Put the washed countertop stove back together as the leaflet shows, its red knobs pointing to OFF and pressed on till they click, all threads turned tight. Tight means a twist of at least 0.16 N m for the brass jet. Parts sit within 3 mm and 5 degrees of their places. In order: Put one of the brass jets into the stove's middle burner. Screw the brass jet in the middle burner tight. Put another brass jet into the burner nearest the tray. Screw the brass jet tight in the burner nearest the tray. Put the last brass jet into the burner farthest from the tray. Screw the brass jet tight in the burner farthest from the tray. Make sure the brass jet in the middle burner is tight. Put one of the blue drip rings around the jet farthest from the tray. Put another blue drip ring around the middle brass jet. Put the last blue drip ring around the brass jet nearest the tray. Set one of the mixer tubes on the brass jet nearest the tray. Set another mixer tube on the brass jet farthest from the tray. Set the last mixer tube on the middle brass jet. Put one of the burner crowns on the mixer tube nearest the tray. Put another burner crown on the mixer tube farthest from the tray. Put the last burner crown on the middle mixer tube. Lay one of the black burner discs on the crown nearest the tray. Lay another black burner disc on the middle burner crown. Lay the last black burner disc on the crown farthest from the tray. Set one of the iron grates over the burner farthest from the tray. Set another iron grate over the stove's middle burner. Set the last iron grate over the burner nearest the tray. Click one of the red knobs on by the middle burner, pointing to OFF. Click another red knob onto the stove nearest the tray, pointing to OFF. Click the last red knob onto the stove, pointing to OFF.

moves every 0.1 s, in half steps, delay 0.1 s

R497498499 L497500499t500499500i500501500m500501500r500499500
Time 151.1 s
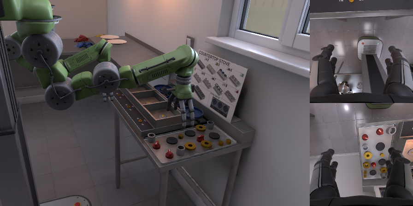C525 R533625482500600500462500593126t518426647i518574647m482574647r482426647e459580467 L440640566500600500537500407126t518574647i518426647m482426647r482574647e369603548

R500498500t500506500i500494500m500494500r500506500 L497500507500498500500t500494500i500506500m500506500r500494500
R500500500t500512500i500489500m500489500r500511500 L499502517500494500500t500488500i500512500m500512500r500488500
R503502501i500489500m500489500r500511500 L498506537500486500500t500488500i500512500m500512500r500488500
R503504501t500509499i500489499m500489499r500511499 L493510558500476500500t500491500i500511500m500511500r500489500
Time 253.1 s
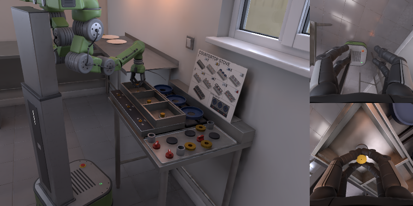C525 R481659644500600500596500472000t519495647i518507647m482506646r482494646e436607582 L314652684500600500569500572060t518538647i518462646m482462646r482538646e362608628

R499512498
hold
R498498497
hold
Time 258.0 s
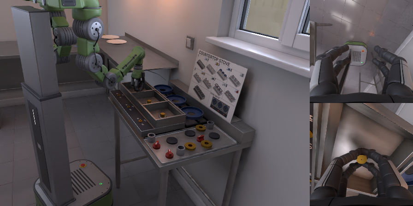C525 R481665644500600500581500559000t518495647i518506647m482507646r482495646e438628585 L314652684500600500569500572060t518538647i518462646m482462646r482538646e362608628

R499500498500544500500t500505497i500491496m500493497r500505497
Rt500496498i500502498m500502499r500496499
Rt500490500i500509500m500509501r500490501
Rt500490500i500510500m500509501r500490501
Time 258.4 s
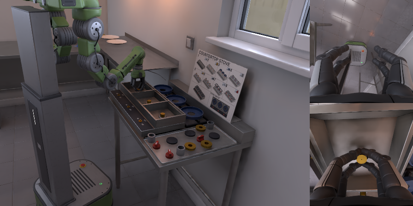C525 R481665644500600500591500542000t518493646i518507646m482508646r482494645e438628585 L314652684500600500569500572060t518538647i518462646m482462646r482538646e362608628

R499498498502500499500i500510501m500509501r500491501
Rm500504501r500496501
Ri500502500m500501500
R499498498500496500500
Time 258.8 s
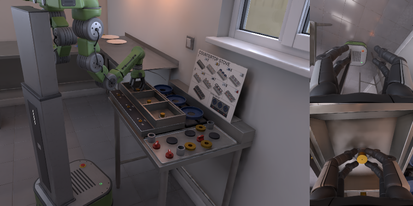C525 R481665644500600500591499542017t518484646i518517647m482516647r482484647e438629585 L314652684500600500569500572060t518538647i518462646m482462646r482538646e362608628

R499498498500472500500i500499500
R499498498500442500500
R501500497500412500500
R501498497500392500500
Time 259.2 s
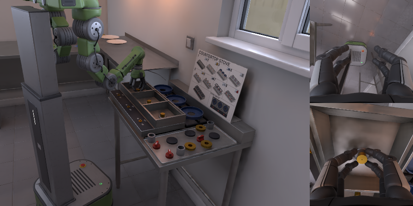C525 R481665644500600500569500572016t518484646i518516647m482516647r482484647e438627585 L314652684500600500569500572060t518538647i518462646m482462646r482538646e362608628

R501498497500382500500
R499498498500380500500
R499500498500380500500
R499498498500380500500
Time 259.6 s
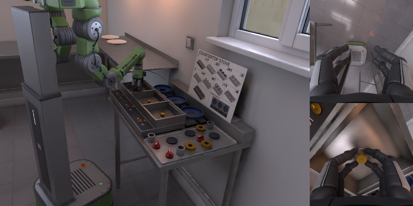C525 R481665644500600500502500600016t518484646i518516647m482516647r482484647e438625584 L314652684500600500569500572060t518538647i518462646m482462646r482538646e362608628

R499498498500380500500
R499498498500380500500
R499500498500380500500
R499500498500382500500
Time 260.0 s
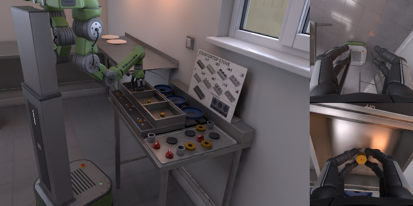C525 R481665644499600500426500567016t518484646i518516647m482516647r482484647e437622584 L314652684500600500569500572060t518538647i518462646m482462646r482538646e362608628

R499498498500382500500
R499498498500380500500
R499498498502380499500
R499500498502380499500
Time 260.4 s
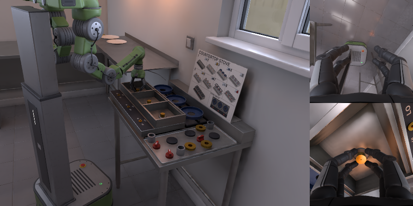C525 R481665644500600500403500477016t518484646i518516647m482516647r482484647e437619583 L314652684500600500569500572060t518538647i518462646m482462646r482538646e362608628

R499500498500380500500
R499498498500380500500
R499498498500380500500
R498498497500380500500
